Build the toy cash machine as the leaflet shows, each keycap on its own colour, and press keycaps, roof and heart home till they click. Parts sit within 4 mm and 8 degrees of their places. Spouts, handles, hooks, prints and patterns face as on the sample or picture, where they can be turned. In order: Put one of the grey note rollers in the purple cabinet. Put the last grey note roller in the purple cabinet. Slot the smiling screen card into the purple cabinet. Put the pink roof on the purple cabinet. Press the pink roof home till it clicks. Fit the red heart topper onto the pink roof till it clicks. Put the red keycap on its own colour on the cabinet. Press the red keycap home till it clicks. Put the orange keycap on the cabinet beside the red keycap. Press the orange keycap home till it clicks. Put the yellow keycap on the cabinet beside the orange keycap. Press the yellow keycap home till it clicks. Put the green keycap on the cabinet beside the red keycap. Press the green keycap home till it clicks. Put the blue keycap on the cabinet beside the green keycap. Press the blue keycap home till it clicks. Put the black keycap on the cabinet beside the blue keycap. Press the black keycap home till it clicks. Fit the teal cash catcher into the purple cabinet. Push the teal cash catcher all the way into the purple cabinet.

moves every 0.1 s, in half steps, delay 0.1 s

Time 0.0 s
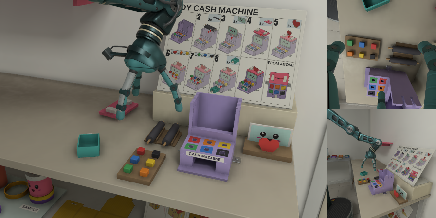C524 R488579433500600500563500578148t500416653i573542653m427542653e452496407

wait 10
R498500502500498500500
R495500511502492500500
R487502528506480499500
R477504545510468497500
R462504562514454497500
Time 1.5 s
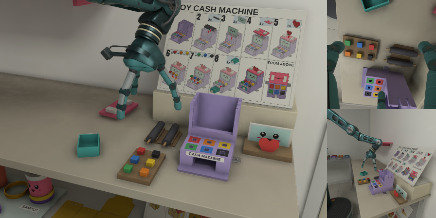C524 R487579434500600501560499580148t500416653i573542653m427542653e451497408

R449502572514442499500
R434500579516432498500
R418496581516422496500
R401494577514414497500
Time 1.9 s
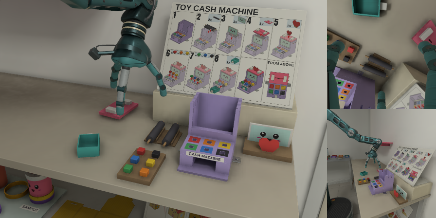C524 R476579450499599512520488597148t500416653i573542653m427542653e440503411

R392488568510410497500
R385484552506408495500
R379482537503406494500
R381478520501408492500
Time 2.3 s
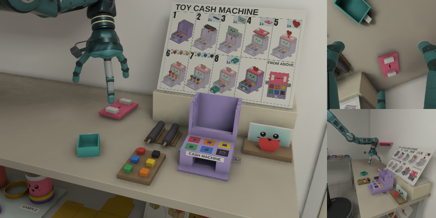C524 R454577465492598516457482588148t500416653i573542653m427542653e423512412

R390474506497412490500
R403474494495420488500
R414474485495428488500
R429474479493436489500
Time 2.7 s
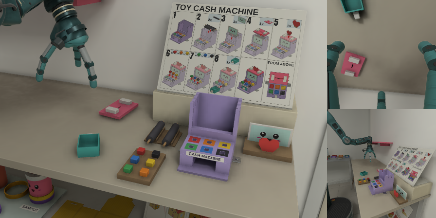C524 R430572467491599508411488544148t500416653i573542653m427542653e407520405

R443476478493446489500
R458480480495460490500
R472486483495472492500
R485490490498482496500
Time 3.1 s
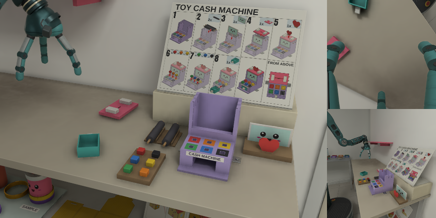C524 R418566462498600502400498506148t500416653i573542653m427542653e400525398

R493496495498492498500
hold
hold
hold
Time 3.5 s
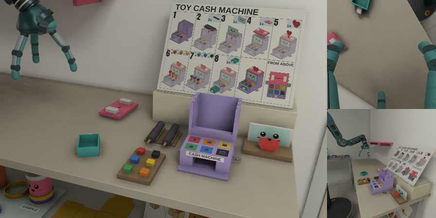C524 R416565461500600500400500498148t500416653i573542653m427542653e398525397

B500500496
B500500487
B500500476
R502500500 B500500465
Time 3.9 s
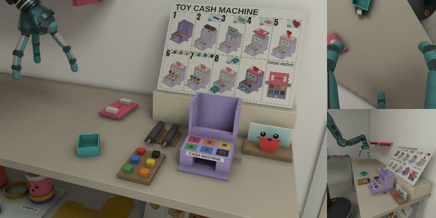C524 R417565460500600500400500499148t500416653i573542653m427542653e399525397

B500500455
B500500446
R502500500 B500500438
B500500431
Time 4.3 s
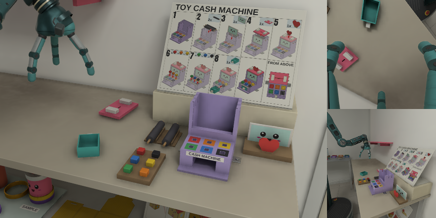C524 R429565456500600500400500510148t500416653i573542653m427542653e405525395

B500500426
B500500423
R502500498 B500500420
B500500419
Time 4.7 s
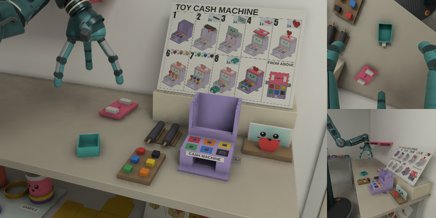C524 R454565443500600500405500533148t500416653i573542653m427542653e416525389

B500500419
B500500420
B500500424
B500500430
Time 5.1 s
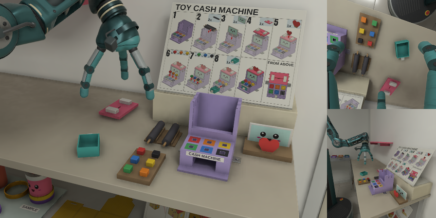C524 R473565427500600500414500552148t500416653i573542653m427542653e425525381

B500500437
R498500502 B500500444
B500500452
B500500462
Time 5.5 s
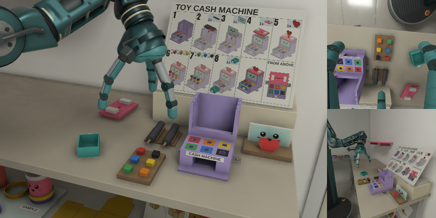C524 R489565405500600500428500569148t500416653i573542653m427542653e431525373

B500500472
B500500483
R498498502 B501500493
B509500500
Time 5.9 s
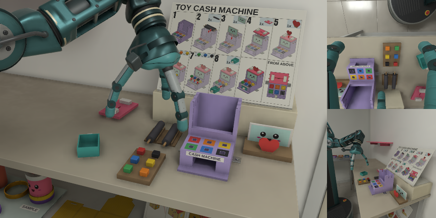C524 R494565396500600500434500575148t500416653i573542653m427542653e434525369

R500500502 B523500501
B538500501
B550500500
B557500500
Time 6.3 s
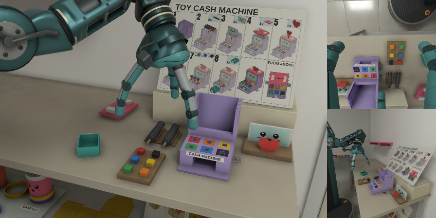C524 R501564396501600500434501576148t500416653i573542653m427542653e442525369

B560500499
B558500499
B552500499
B541500500
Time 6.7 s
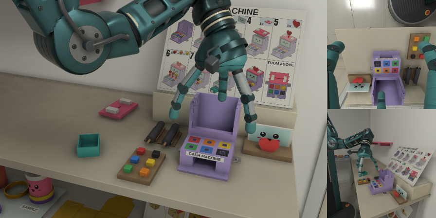C524 R528566396500600500435500576148t500416653i573542653m427542653e467525369

B527500500
B512500501
B502500506
B499500519
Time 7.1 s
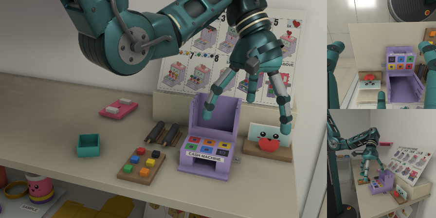C524 R541566397499600500435500576148t500416653i573542653m427542653e480525369

B499500534
R500500502 B500500548
R504504504 B500500559
B501500567
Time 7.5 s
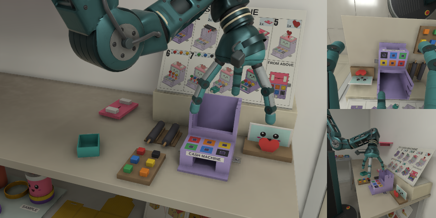C524 R534565406500600500428500570148t500416653i573542653m427542653e477525373

R498500502 B500500573
B500500575
B500500575
B500500571
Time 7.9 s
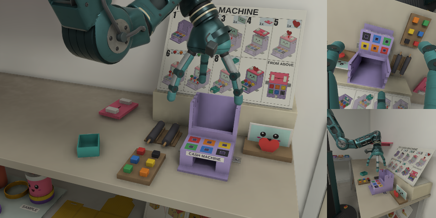C524 R522565424500600500417500556148t500416653i573542653m427542653e470525382

B500500564
B500500555
B500500543
B500500528
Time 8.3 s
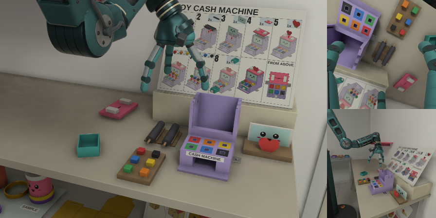C524 R503565442500600500407500536148t500416653i573542653m427542653e463525389

R502498498 B500500514
R504500498
hold
hold
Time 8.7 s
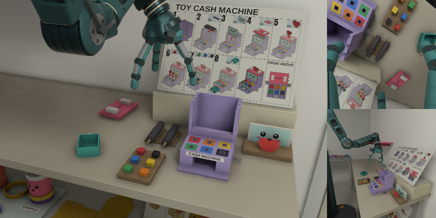C524 R497565445500600500405500531148t500416653i573542653m427542653e460525391

hold
hold
R493500511500500496500t500501500i499500500m501500500
R484500522497500492500t500507500i494497500m506497500
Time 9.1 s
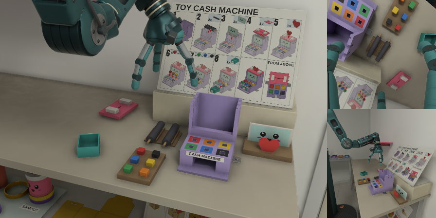C524 R498565445500600500405500531148t500416653i573542653m427542653e460525391

R476502537497500488500t500512500i490494500m510494500
R472504543494500485500t500511500i490494500m510494500
R476502539497498486500t500508500i491495500m509495500
R481500528497498490500t500506500i491495500m509495500
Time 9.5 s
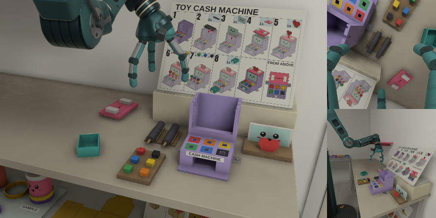C524 R494566451507600498405507531133t500425653i565537653m435537653e458523396

R490500515499500494500t500505500i491495500m509495500
Rt500505500i491495500m509495500
Rt500507500i491495500m509495500
Rt500508500i490494500m510494500
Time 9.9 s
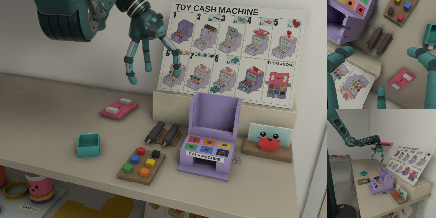C524 R491566456514599496406514530109t500434653i553531653m447531653e456522399

Rt500508500i490494500m510494500
Rt500508499i490494498m510494498
Rt500508500i490494493m510494493
R500504500t500508500i490494489m510494489
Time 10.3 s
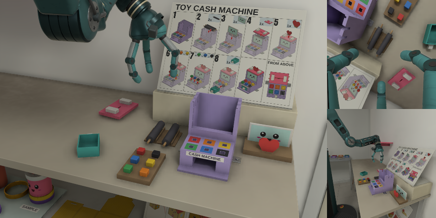C524 R491566456513599496406514530088t500443653i543525653m457525653e456522399

R500514500t500510500i490494486m510494486e500514502
R500528500t500512493i496498493m504498493e500530502
R500540500t500512489i497498494m503498494e500540502
R500550500t500511486e500542500
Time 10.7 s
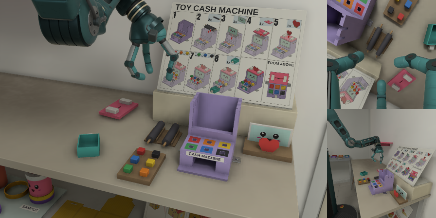C524 R491569456513599496406514530057t500456651i529517639m471517639e456525399

R500554500t500509494i495497496m505497496e500542500
R500546500t500510500i488493493m512493493e500542500
R500540500500500500500t500496504i501501500m499501500e500542502
R500540500t500497498e500542502
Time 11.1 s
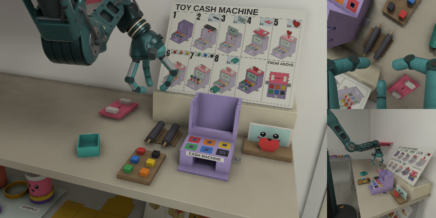C524 R491580456513599496406514530041t500469641i524514634m476514634e456534399

R500542500t500499496i503502502m497502502e500542500
R500542500t500501496i503502502m497502502e500542500
R500540500t500501497e500542500
R500538500e500542500
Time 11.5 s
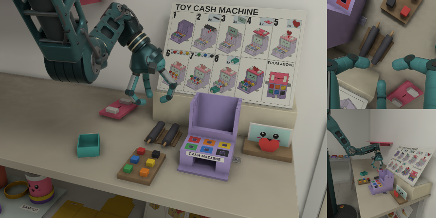C524 R491589456513599496406514530045t500468638i526515635m474515635e456543399

R500540500e500542500
R500542500e500542500
R500542500e500542500
R500536500e500542500
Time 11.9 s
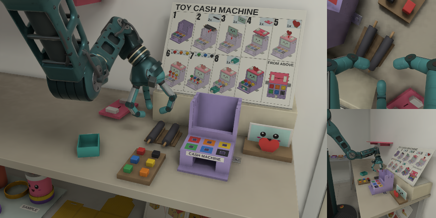C524 R491597456513599496406514530047t500468637i528516637m472516637e456552399

R500526500e500540502
R500514500e500524502
hold
R500500500
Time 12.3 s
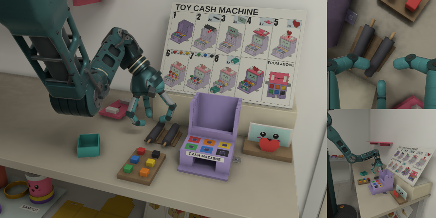C524 R491603456513599496406514530048t500468637i528516637m472516637e456559399

hold
hold
R502516498
R502530498
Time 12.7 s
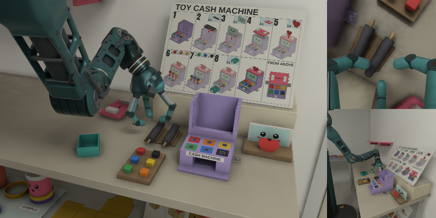C524 R491603456513599496406514530048t500468637i528516637m472516637e456559399

R500536498
R500534498
R500522498
hold
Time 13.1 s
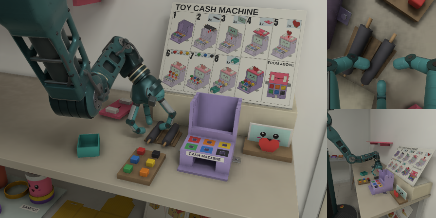C524 R491610455513599496406514530048t500468637i528516637m472516637e456560398

hold
Rt500502500i497498500m502499500
Rt500504500i495497500m504498500
Rm505497500
Rt500505500i495497500m505497500
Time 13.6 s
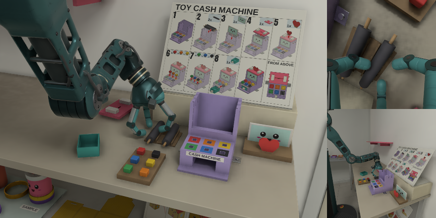C524 R491611455513599496406514530042t500471637i525514637m474515637e456560398

Rt500501500i495497500m505497500
Ri495497500m505497500
Ri495497500m505497500
Ri495497500m505497500
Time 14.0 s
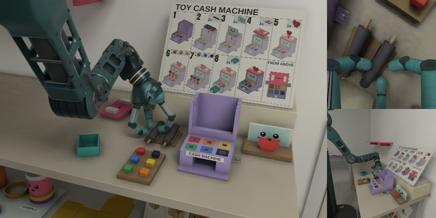C524 R491611455513599496406514530032t500472637i519511637m480511637e456560398

Ri495497500m505497500
Ri495497500m505497500
Ri495497500m505497500
Ri495497500m505497500
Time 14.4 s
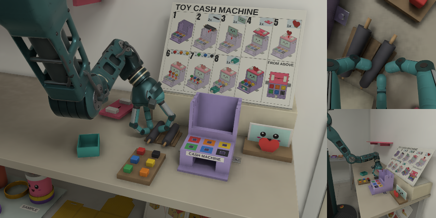C524 R491611455513599496406514530023t500472637i513508637m486508637e456560398

Ri495497500m505497500
Rt500495501i495497500m505497500
Ri495497499m505497499
Ri495497499m505497499
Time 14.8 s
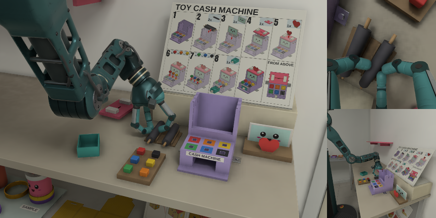C524 R491611455513599496406514530016t500471637i509505637m491505637e456560398

Rt500502499i496498497m504498497
Rt500507496i492496493m508496493
Rt500504499i497498499m504498499
Rt500499501i499499499
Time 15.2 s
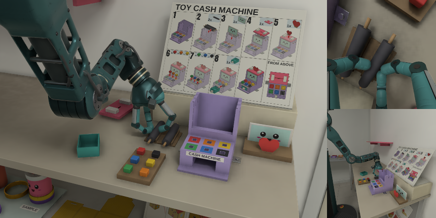C524 R491611455513599496406514530014t500470636i507504637m492504637e456560398

Rt500499501i495497496m505497496
Rt500503499i491495492m509495492
hold
Rt500504498i491495493
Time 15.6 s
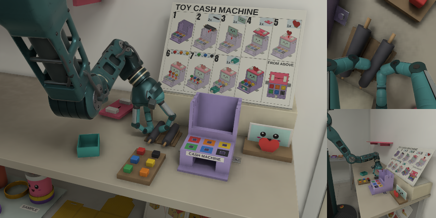C524 R491611455513599496406514530013t500470637i506503636m494503637e456560398

Rt500505498m509495493
Ri490494492m509495492
Rt500506497m510494491
R500496500i489494491
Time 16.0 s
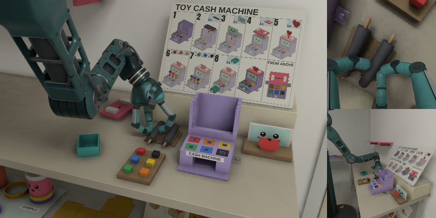C524 R491611455513599496406514530013t500470637i506503636m494503637e456560398

R500476500
R502454500502502500500
R509436489514506495500
R516426476527512489500
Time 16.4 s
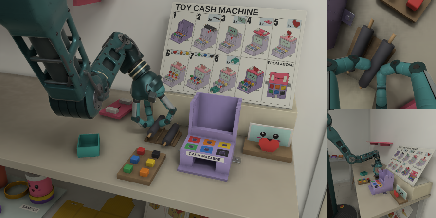C524 R492604455514599498406514531013t500470637i506503636m494503637e456560398

R525420469541520486500
R535414472549526487500
R544416483553530490500
R550424497554530494500
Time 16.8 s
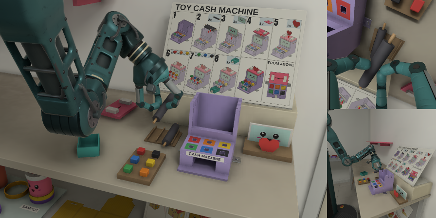C524 R498587450524594525413509549013t500470637i506503636m494503637e456564389

R553430507554530500500
R553436510553530505500
R555442510553530510500
R557452508552530517500
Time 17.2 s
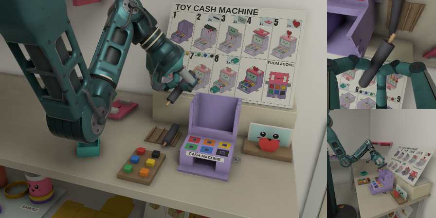C524 R509572453532578553427485566013t500470637i506503636m494503637e459565385

R559464502551530523500
R560474498549528527500
R559486492546528531500
R557496488542528536500
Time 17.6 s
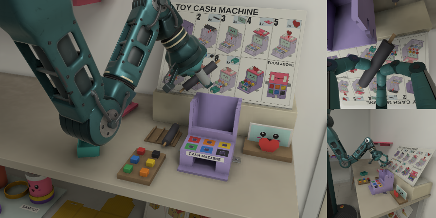C524 R522564454534561572448448568013t500470637i506503636m494503637e466565384

R553506484541526542500
R546514481539524544500
R536524478537522546500
R524534477533520549500
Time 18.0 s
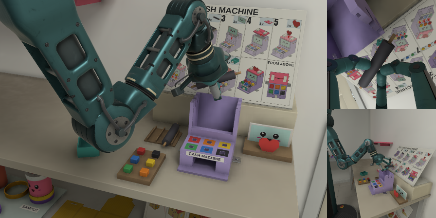C524 R533565450532548582481419555013t500470637i506503636m494503637e472564379

R512536481527516543500
R505530485520512534500
R501518492512506519500
hold
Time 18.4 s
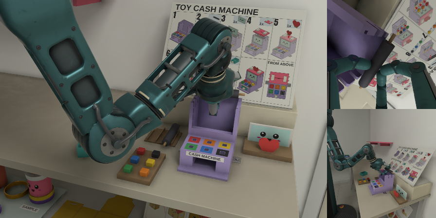C524 R535572447528541587511409539013t500470637i506503636m494503637e473566373

hold
hold
R500506500498498500500
R500514498
R500512498
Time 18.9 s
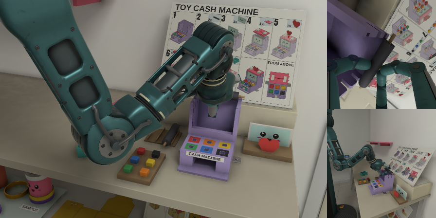C524 R535573447528541587512409539013t500470637i506503636m494503637e473566372

R498506500500500502500
R500500500
hold
R500502500
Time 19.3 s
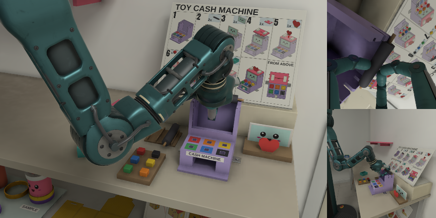C524 R535574446527541587513409539013t500470637i506503636m494503637e473566372

R500512500
R500522500
R500528500
R500528498
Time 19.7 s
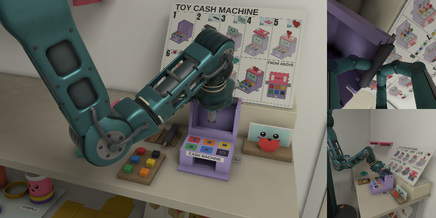C524 R535576446527541587513409539013t500470637i506503636m494503637e472566371

R498518498
hold
hold
hold
